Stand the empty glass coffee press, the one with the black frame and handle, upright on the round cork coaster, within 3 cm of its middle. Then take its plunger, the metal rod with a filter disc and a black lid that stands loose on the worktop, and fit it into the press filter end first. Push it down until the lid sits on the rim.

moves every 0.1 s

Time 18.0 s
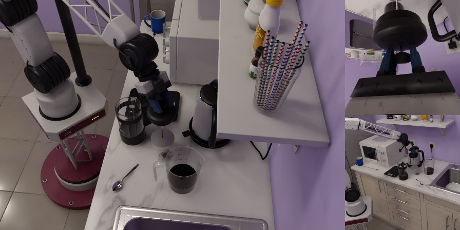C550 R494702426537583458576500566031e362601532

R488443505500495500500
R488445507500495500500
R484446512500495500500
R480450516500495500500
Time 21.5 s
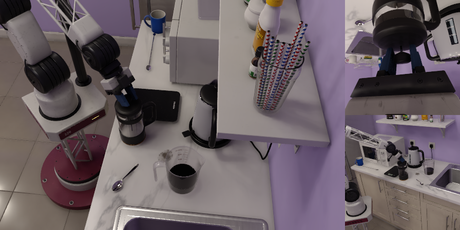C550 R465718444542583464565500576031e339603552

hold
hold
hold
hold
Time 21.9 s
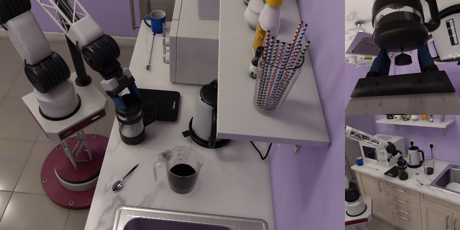C550 R465718444542583464565500576060e339603551

hold
R499497500
R496489503
R491478507
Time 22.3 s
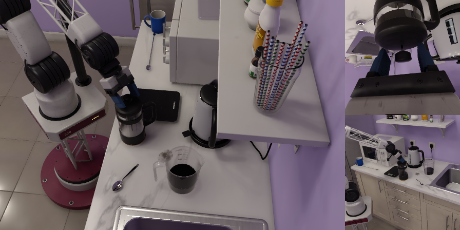C550 R464715445542583464565500576060e338603552

R486467512
R483460514
R482457515
R483461514
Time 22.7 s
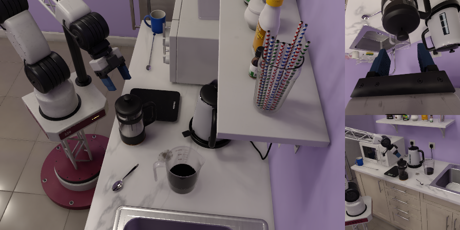C550 R457699450542583464565500576060e325605563

R487469511
R492479508
R496490504
hold
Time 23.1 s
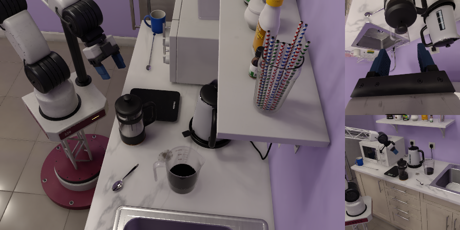C550 R454692453542583464565500576060e318608569

hold
hold
hold
hold
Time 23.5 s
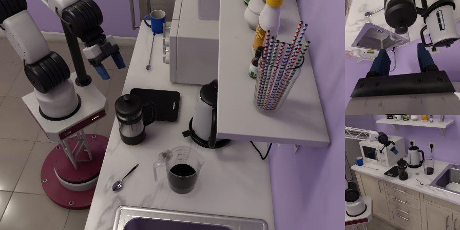C550 R454692453542583464565500576060e318608569

hold
hold
hold
hold
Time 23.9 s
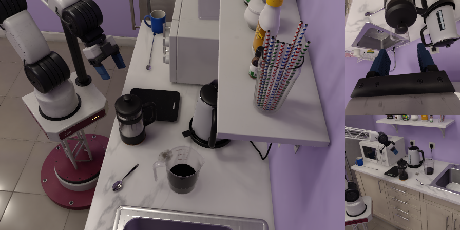C550 R454692453542583464565500576060e318608569

done
